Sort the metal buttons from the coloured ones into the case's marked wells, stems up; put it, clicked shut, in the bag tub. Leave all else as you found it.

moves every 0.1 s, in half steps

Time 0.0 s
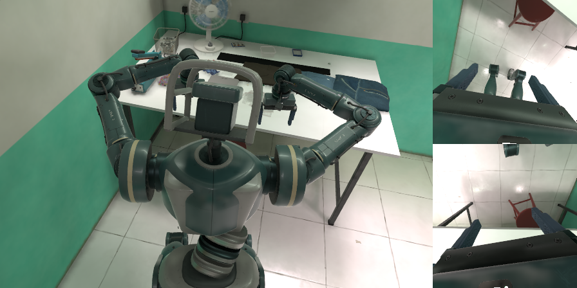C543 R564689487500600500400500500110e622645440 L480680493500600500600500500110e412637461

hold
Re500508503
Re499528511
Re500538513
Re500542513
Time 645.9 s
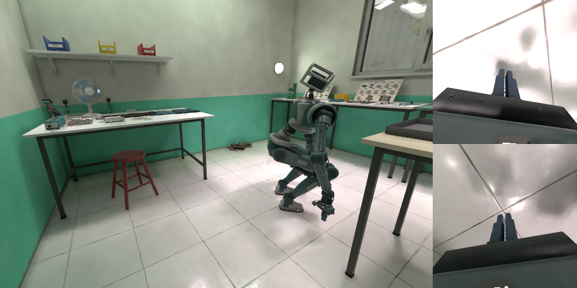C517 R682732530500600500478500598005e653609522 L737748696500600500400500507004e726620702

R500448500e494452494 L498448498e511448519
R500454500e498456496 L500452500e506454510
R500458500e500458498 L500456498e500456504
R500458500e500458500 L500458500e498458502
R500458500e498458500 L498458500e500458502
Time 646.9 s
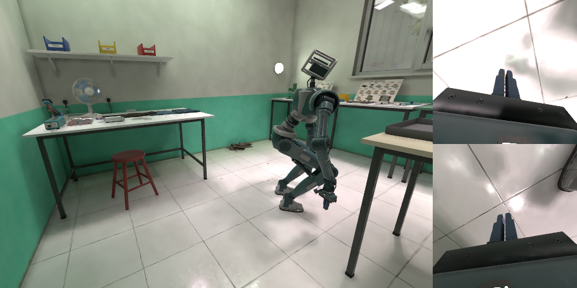C517 R682708530500600500478500598005e652586521 L737724696500600500400500507004e728596705

R500458500e500458500 L498458498e500458498
R500456500e500456500 L500458498e500458498
R500456500e498456500 L500456500e500456502
R500458500e500458502 L498458500e498458498
R500456500e500456500 L500456502e500456498
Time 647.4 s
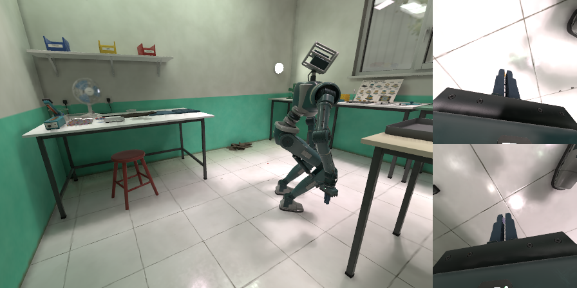C517 R682698530500600500478500598005e652574521 L737713696500600500400500507004e728584704

R500456500e500456500 L500456500e500456500
R500456500e500456498 L500456500e502456502
R500460500e500460500 L498460500e498460498
R500460500e502460502 L500460500e498460496
R500456500e500456500 L500456500e502456500
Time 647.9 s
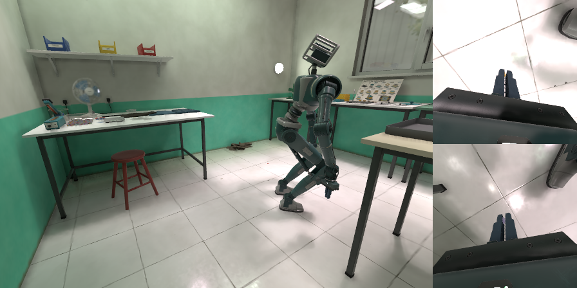C517 R682686530500600500478500598005e652563521 L737702696500600500400500507004e727573704

R500458500e500456500 L500456500e500456500
R500456500e500458500 L500456500e500456502
R500456502e500458500 L500458500e498458500
R500458500e500458500 L502458500e500458498
R500458500e500458500 L498458500e502458500
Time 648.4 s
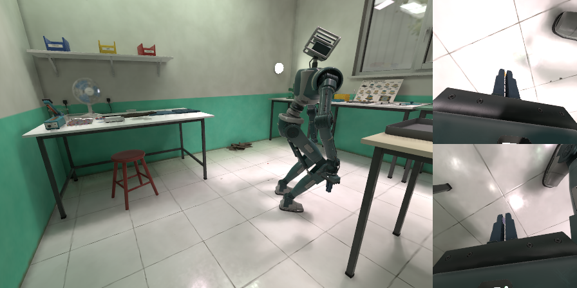C517 R682674530500600500478500598005e652551521 L737689696500600500400500507004e727561704

R500458500e500458500 L500458500e500458500
R500464500e504462502 L500464500e496464490
R500474500e508470508 L500474500e487472477
R500480500e504478506 L500482498e491482484
R500488500e502486502 L500488500e496488496
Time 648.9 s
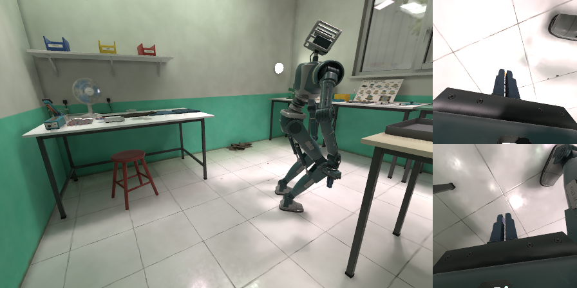C517 R682666530500600500478500598005e653542522 L737682696500600500400500507004e726552701

Le500496502
hold
R500498500
hold
hold
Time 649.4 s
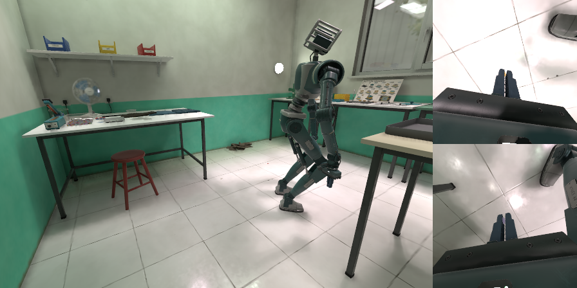C517 R682666530500600500478500598005e653542522 L737681696500600500400500507004e726552701

hold
hold
B496500505
B490500514
B482499524
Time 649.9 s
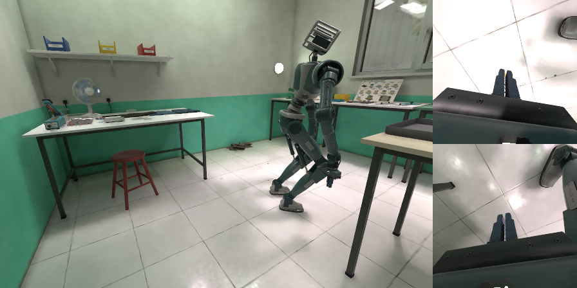C517 R682666530500600500475500597005e653542522 L732681698500600500400500504004e723552703

B476499533
B470498541
B466498548
B460497556
B455496562
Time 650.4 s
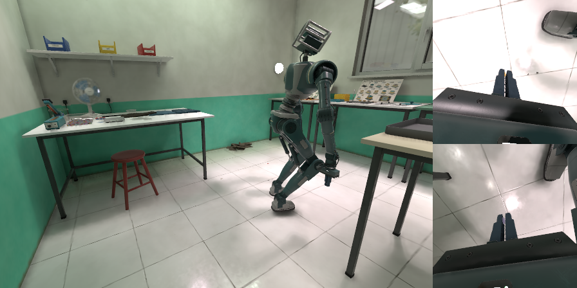C517 R680666534500600500459500591005e654542521 L701681708500600500401500487004e694552710

B451496568
B448495573
B445495577
B443495579
B442494581
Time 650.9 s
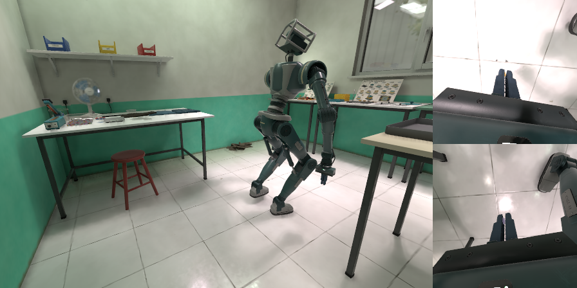C517 R677666539500600500437500578005e655542519 L653681713500600500407500462004e641552713

B442494582
B442494582
B442494581
B443494579
B446495576
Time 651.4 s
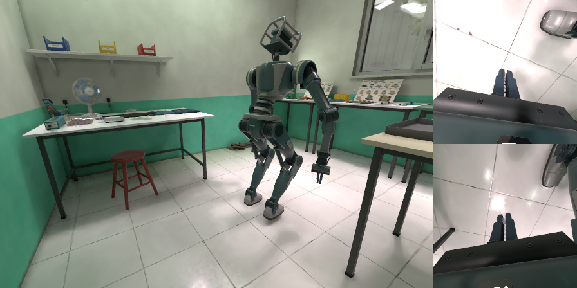C517 R671666543500600500415500553005e657542517 L592681699500600500425500434004e585552698

B448496574
B451496568
B455496563
B460497556
B466498548
